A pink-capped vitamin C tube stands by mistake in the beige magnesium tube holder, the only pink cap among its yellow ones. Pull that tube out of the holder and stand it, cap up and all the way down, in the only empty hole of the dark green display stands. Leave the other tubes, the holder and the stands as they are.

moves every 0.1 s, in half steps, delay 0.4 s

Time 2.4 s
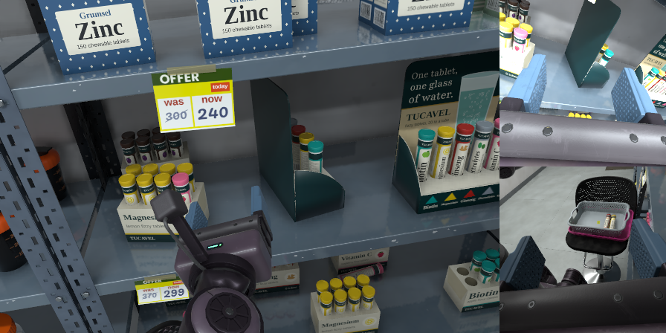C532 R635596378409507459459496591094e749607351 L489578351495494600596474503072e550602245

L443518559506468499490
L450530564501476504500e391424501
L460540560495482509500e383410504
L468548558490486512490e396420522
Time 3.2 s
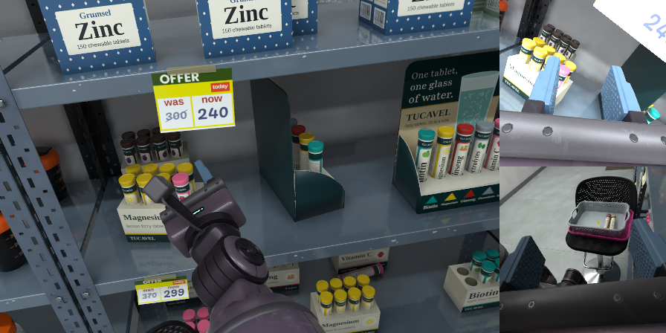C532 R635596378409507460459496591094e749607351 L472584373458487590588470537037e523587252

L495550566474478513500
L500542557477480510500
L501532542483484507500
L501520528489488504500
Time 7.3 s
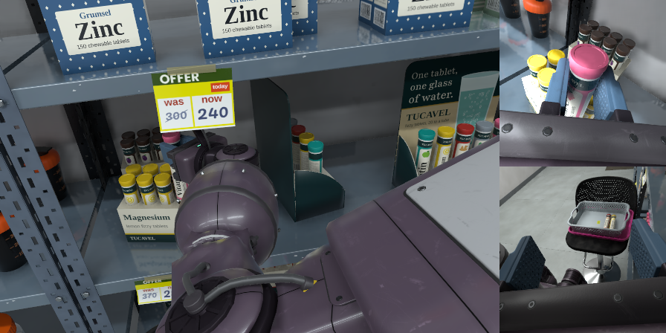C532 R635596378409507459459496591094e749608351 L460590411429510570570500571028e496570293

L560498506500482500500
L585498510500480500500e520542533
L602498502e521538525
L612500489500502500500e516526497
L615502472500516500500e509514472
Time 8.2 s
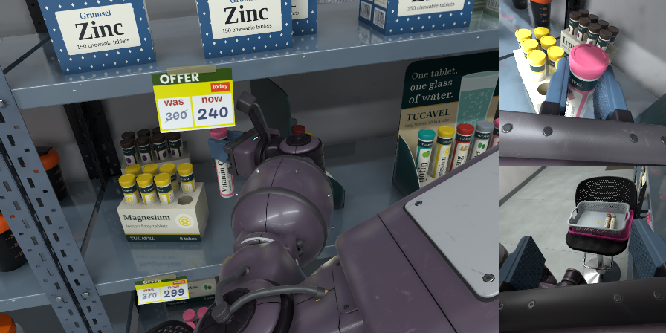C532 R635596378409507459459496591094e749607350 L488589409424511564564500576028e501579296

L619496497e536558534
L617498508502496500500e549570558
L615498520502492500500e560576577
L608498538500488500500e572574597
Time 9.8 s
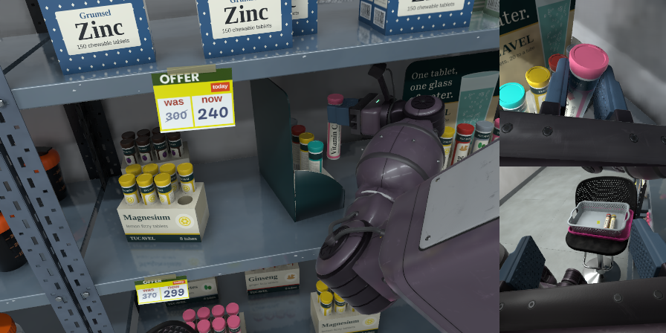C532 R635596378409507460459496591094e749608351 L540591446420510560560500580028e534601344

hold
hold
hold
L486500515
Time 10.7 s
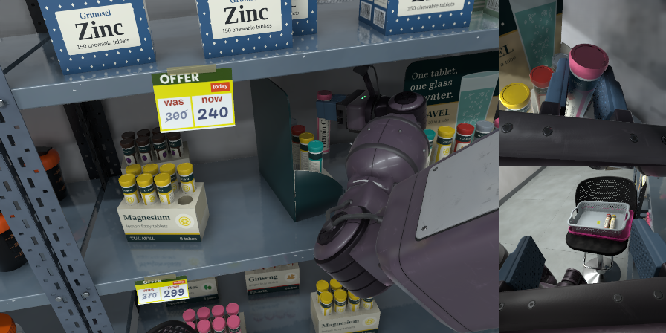C532 R635596378409507459459496591094e749607351 L535591452421510561561500579028e533598348

L450498529502466500500e535472559
L464500512502464500500e536474553
L478504502500464500500
L485502497500464500500
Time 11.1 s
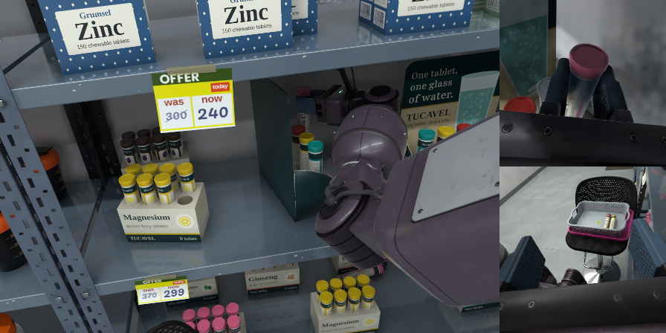C532 R635596378409507460459496591094e749607351 L524592464415509552552500585028e537592359

L491502495500466500500
L495500495500470500500
L497500494500476502500
L499500496500484500500
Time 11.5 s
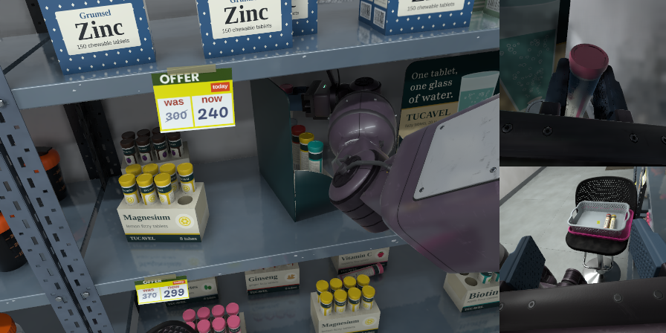C532 R635596378409507460459496591094e749607351 L517593467405509529529500596028e545587369

L500500498500492500500
hold
hold
hold
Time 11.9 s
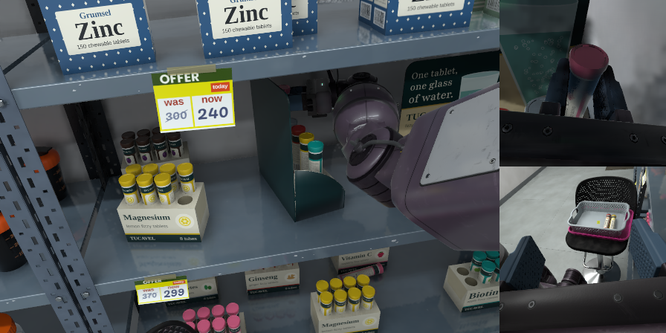C532 R635596378409507459459496591094e749607350 L515593466401508510510500599028e551583376

L500512510488500500500
L501524518478500500500
L503534518480500500500
L502536512488500500500
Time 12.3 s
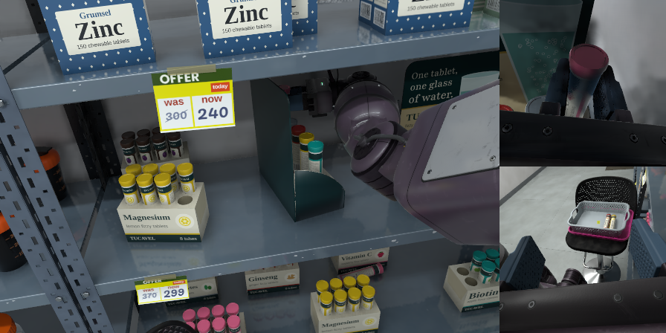C532 R635596378409507459459496591094e749607350 L515593466401509508508500600028e551583376

L499530504
L500518502
L500510500500500498500
L500504502
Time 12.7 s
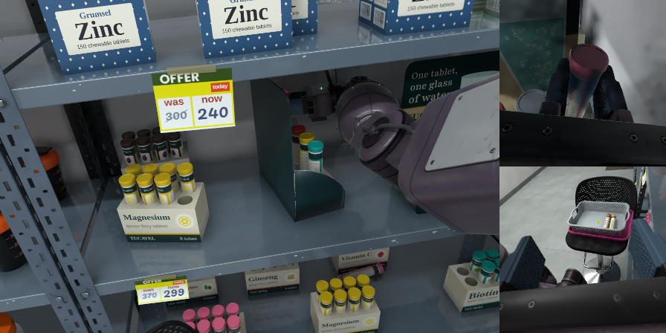C532 R635596378409507459459496591094e749607350 L516599469401509507508512599028e557580380

L499502506
L501502508
L501502506
L500504502
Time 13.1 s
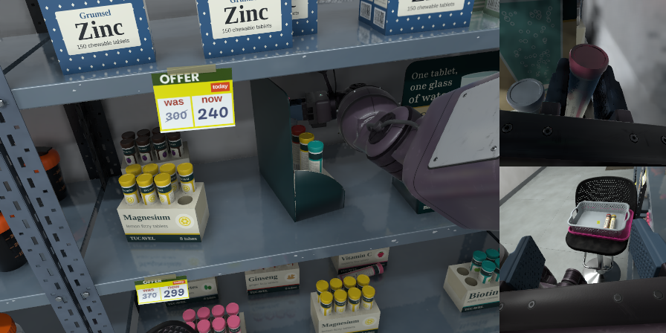C532 R635596378409507459459496591094e749607350 L516602469401510507508513599028e558579381

L500508500
L500512498
L499518494504500501500
L498524490508500501500
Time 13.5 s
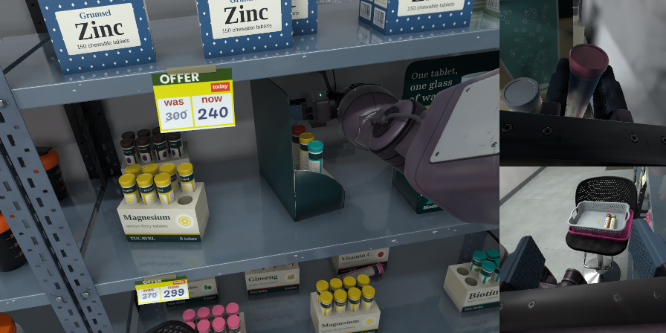C532 R635596378409507459459496591094e749607350 L516603470401510507508514599028e560578383

L500528488510500500500
L500526490508500499500
L499516494504500499500
L499506496
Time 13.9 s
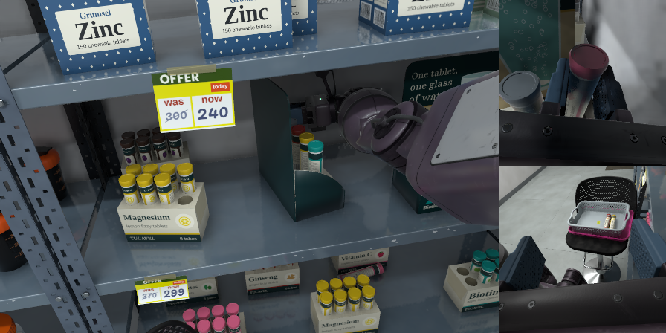C532 R635596378409507459459496591094e749607350 L516606469401510507508511599028e560579382

hold
hold
L498500500500500500510
L500500500500500500504
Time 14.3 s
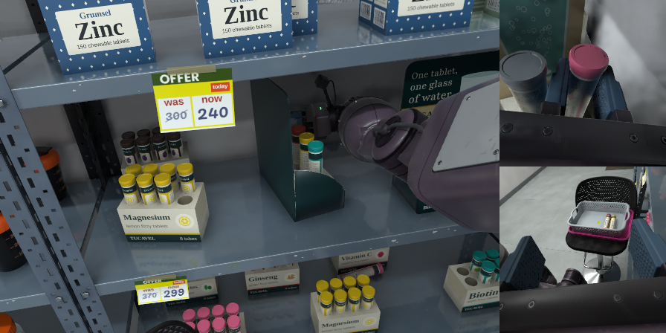C532 R635596378409507459459496591094e749607350 L516610467401510507508507599028e561581381

hold
hold
hold
hold
L500500502500502500500
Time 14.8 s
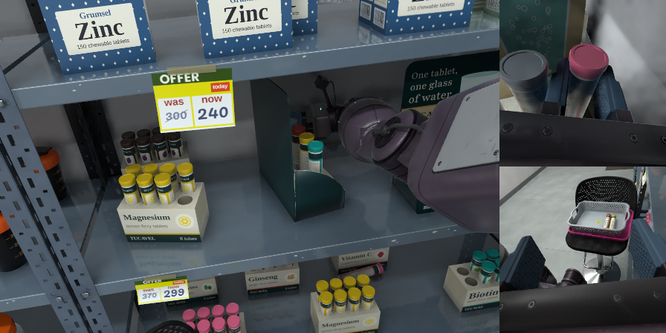C532 R635596378409507459459496591094e749607350 L516610467401510507508507599036e561581381

L509500503502508500500e483512487
L518500501504514499500e473526472
L522484498506518499500e463534462
L520464499506520499500e458532459
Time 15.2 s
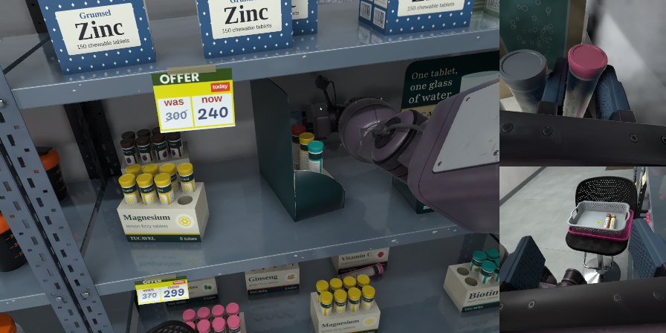C532 R635596378409507459459496591094e749607350 L516610467401510507508507599032e561581381

L514442502506524499500e450526458
L509434503504530499500e444520457
L503438493502534500500e434520447
L504450477502536500540e430522435
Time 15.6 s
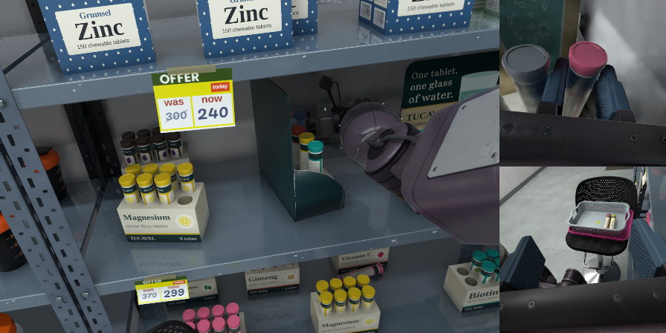C532 R635596378409507459459496591094e749607350 L519608467402510517518504598032e554587374

L517466456502534500540e436528426
L533476445500532502540e448528424
L547488441500528502540e461528430
L551494442500522500540e473524438
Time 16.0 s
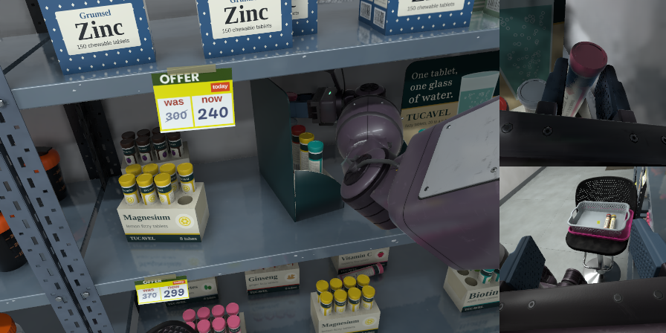C532 R635596378409507459459496591094e749608351 L521595467408511538539501592032e541592363

L548500449500516500535e483520450
L541502458502512500500e491516463
L524502475
L508500490500502500500
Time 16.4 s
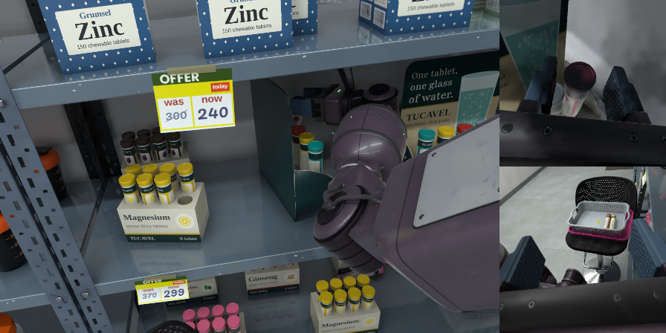C532 R635596378409507459459496591094e749608351 L528590456419510557558501582067e532597348

hold
hold
hold
hold
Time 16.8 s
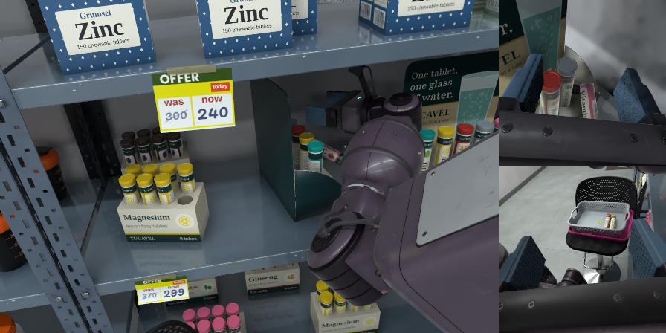C532 R635596378409507459459496591094e749607351 L535590448423510563563500577092e531599343

hold
hold
hold
hold
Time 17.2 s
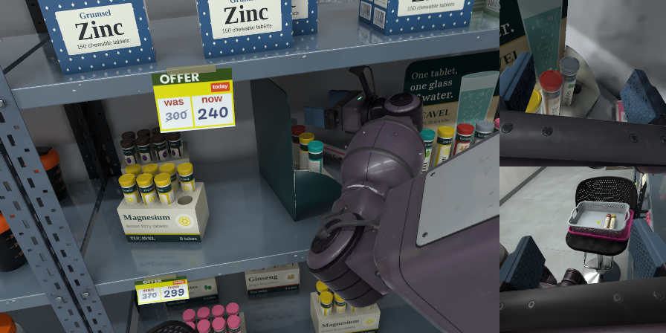C532 R635596378409507459459496591094e749607351 L535590448423510563563500577094e531599343

L506504501500506500500
L513506502500514500500
L519510503500522500500
L525512504500528500500
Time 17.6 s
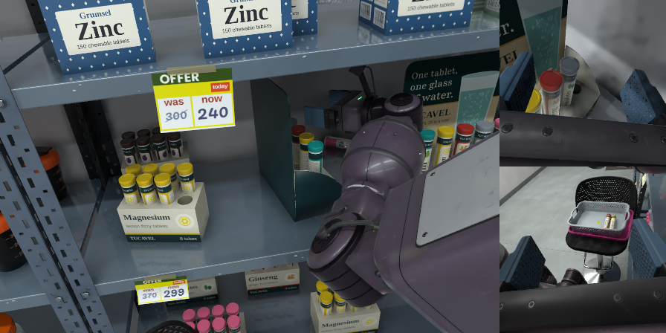C532 R635596378409507459459496591094e749607351 L535590448423510563563500577094e531599343

L529516505500532498500
L531514503500534498500e471490475
L531514503500536500500e467484475
L531516503500536500500
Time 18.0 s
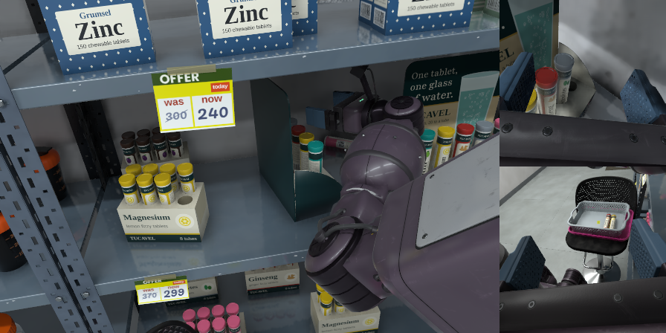C532 R635596378409507459459496591094e749607351 L537592449430510571572500570094e528600340

L531516503500536500500
L533514502500536500500
L531512503500532500500
L525512502500528500500
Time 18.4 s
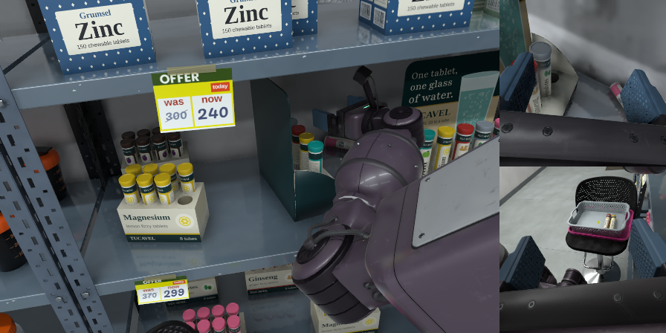C532 R635596378409507459459496591094e749607351 L544595449450510586586500550094e523597335

L518510501500522500500
L512508500498516500500
hold
L502500502500502500500
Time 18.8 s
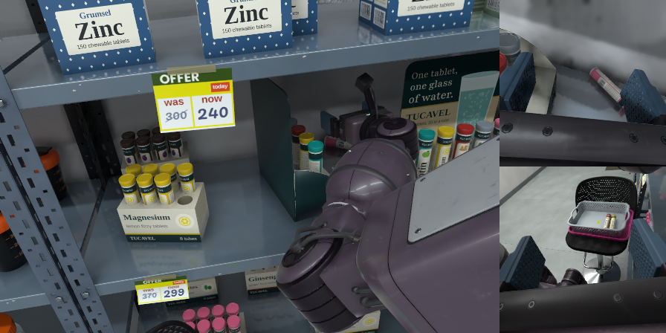C532 R635596378409507459459496591094e749607351 L550597450471510595596500529094e519595331

hold
hold
hold
R500504500 L500498500
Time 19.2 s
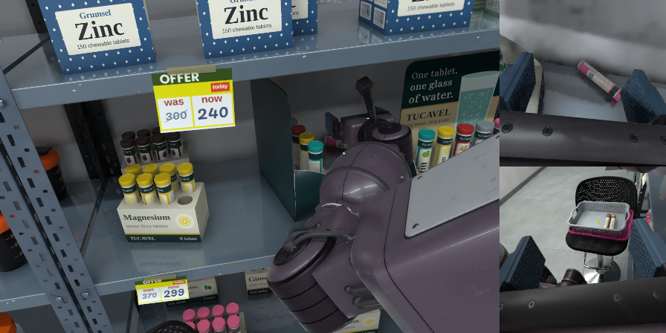C532 R635596378409507459459496591094e749607350 L553599450480511597598500520094e517594331

R500512500e505506507 Le491500506
R500520500e508514511 Le487506508
R500526500e508522513 L500500500e485514509
R500532500e508528511 Le486518511
R502538500e508534509 L500496500e484520511
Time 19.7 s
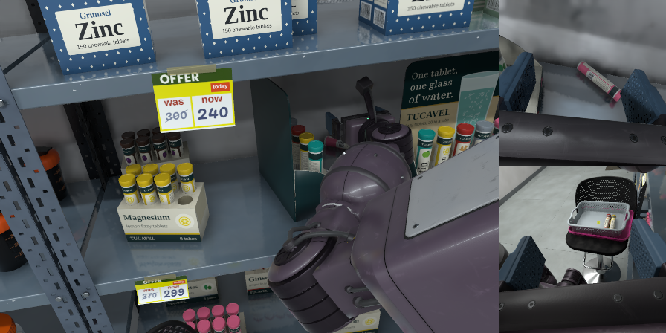C532 R635597378409507459459496591094e749608351 L553598450480510597598500520094e517594331

R500540502498500500500e506538509 Le482522513
R500542502e506540511 Le482524515
R500542500e506540513 Le482524515
R500540500e508538513 Le482524515
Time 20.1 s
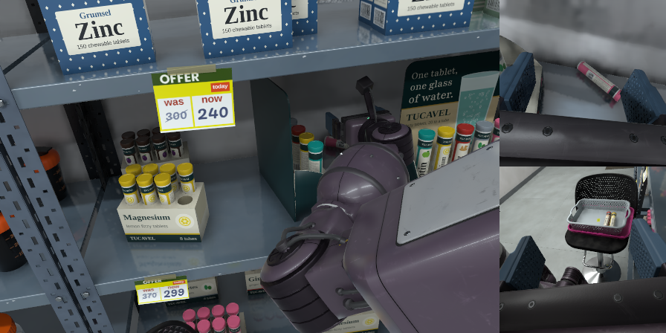C532 R635603378409507459459496591094e750613353 L553598450480510597598500520094e514597333

R500538500e506534513 Le484522515
R500534498e506530511 L500500500e486520515
R500526498e506526511 L500502500e488518512
R500518500e506518509 L500502500e492514510
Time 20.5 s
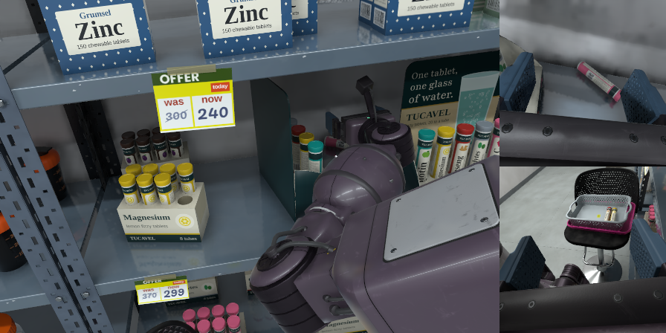C532 R635611378409507459459497591094e752621355 L553598450480510597598500520094e510602336

R500512502502500500500e506508509 Le495510505
R500504500
hold
hold
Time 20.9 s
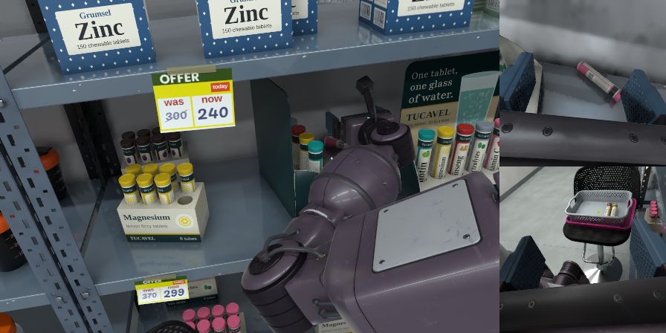C532 R635618378409507459459497591094e753627357 L553598450480510597598500520094e507606339

hold
L500498500506504501496
L502490498513508502487
L501484494519514503500
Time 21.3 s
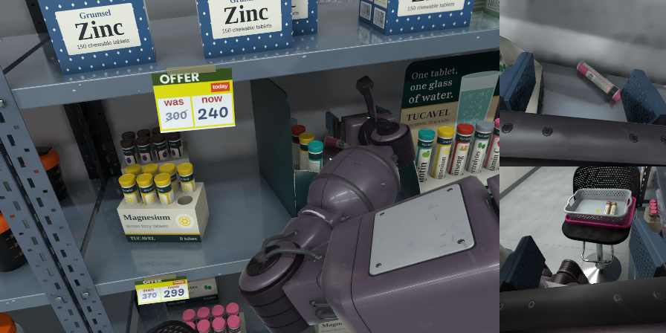C532 R635618378409507459459496591094e753627358 L553598450480510598598500520094e507606339

L502476489523518506477
L504472487526522508500
L504466487528524507476
L504464487528526507500
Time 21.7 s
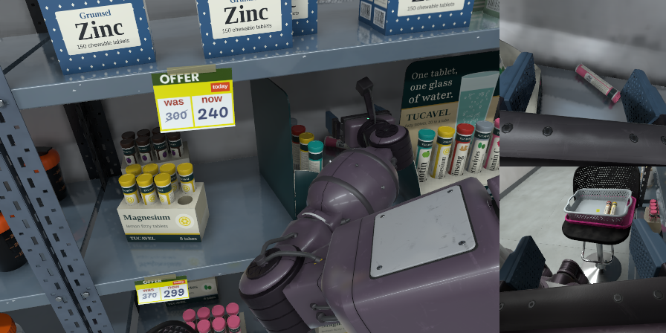C532 R635618378409507459459496591094e753627358 L553597450484504599599499516094e507607336

L502462487526526508491
L502458487526526508500
L502458487526526510500
L502458487525524514500
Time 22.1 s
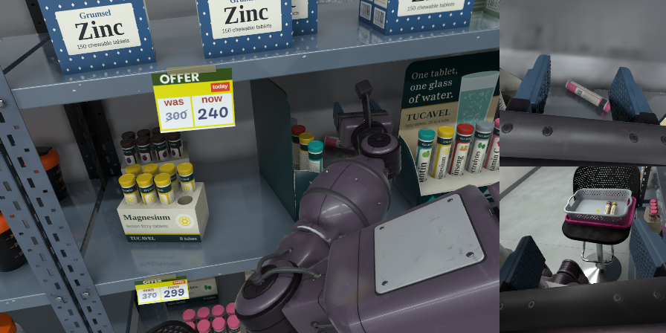C532 R635618378409507459459496591094e753627358 L553591447499486599600503501059e506609329

L500458488523522518500
L502462489524516522500
L505470493525512524500
L510476496525506528500
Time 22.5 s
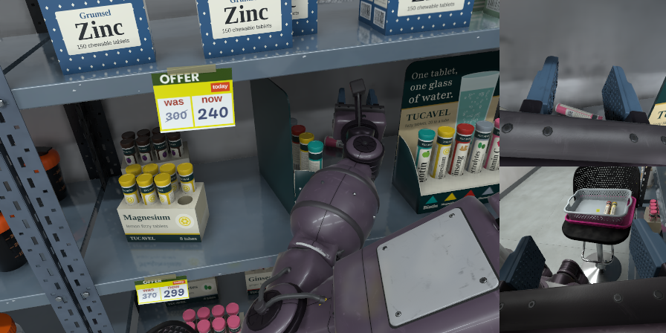C532 R635618378409507459459496591094e753627358 L554582445519469593598511484050e510616324

L514478500523502528500
L517482503521500527500
L515486505519500525500
L511490506514500520500
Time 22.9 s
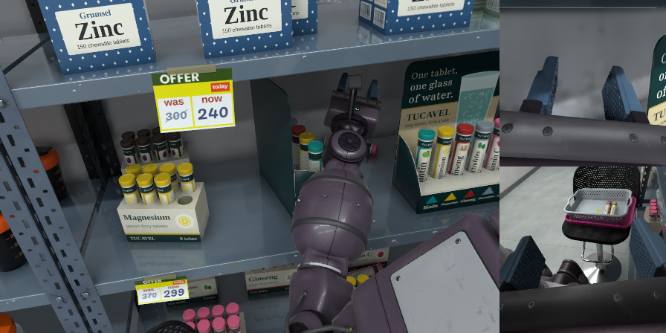C532 R635619378409507459459496591094e753627358 L554575443534458584593530477050e524629326

L507494505508500513500
L505496503503500508500
hold
hold
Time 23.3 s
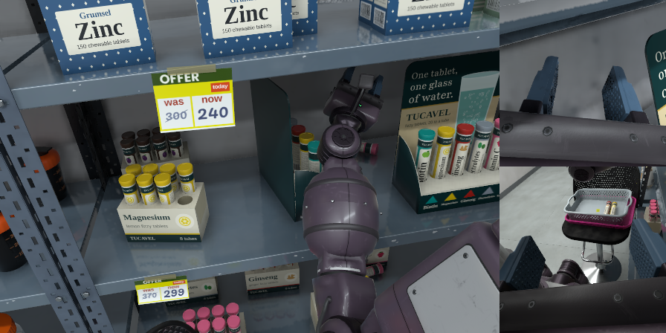C532 R635618378409507459459496591094e753627358 L557572443543454578585550483050e533633331

hold
L507498503503500506500
L512496508504498513500
L519494517506498523500
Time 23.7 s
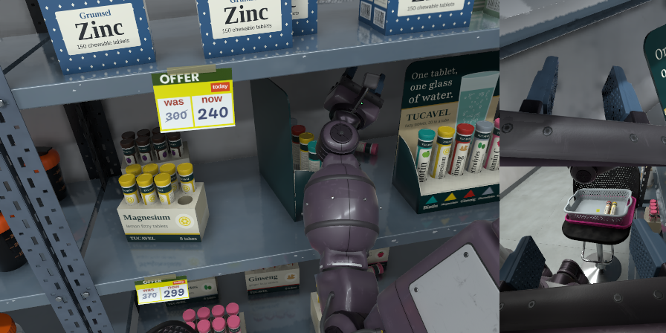C532 R635619378409507459459496591094e753627358 L558571444545454577583554484050e533633332

L522492523507498531500
L525492528508498535500
L528494530509498537500
L532496531507498537500
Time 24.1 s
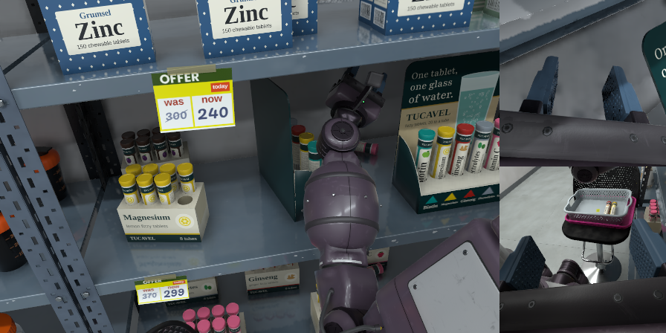C532 R635619378409507459459496591094e753627358 L560570445548456576578562486050e532632335

L536498532505496538500
L541500537503496538500
L544504541501498538500
L550506552496502537500
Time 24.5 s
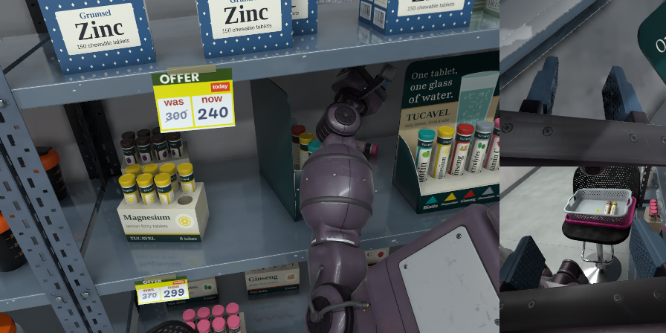C532 R635619378409507459459496591094e753627358 L566569451557465574559580491050e528626342

L553510562490504534500
L553516572479506530500
L548522577472506523500
L539528574467504518500
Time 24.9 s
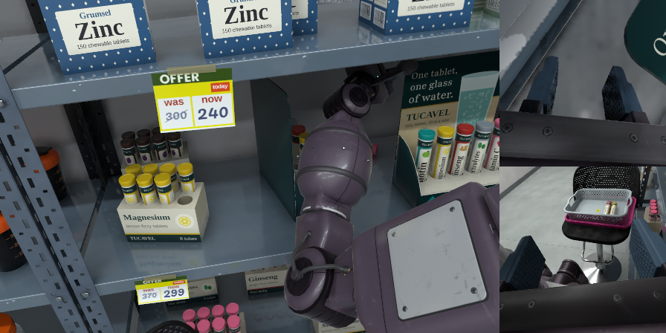C532 R635619378409507459459496591094e753627358 L575570460564481575536593493050e521615352

L532536567464504516500
L524544557464504516500
L516552546467504518500
L510560535469502522500
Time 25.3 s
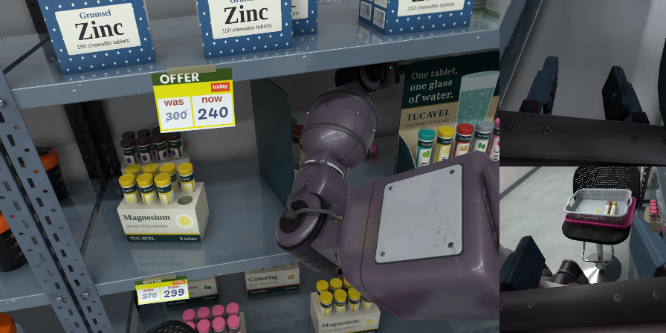C532 R635619378409507459459496591094e753627358 L585574475568505573519595475050e522602367

L505566528470502526500
L499570518473502529500
L494570511475504529500
L490568504477504530500
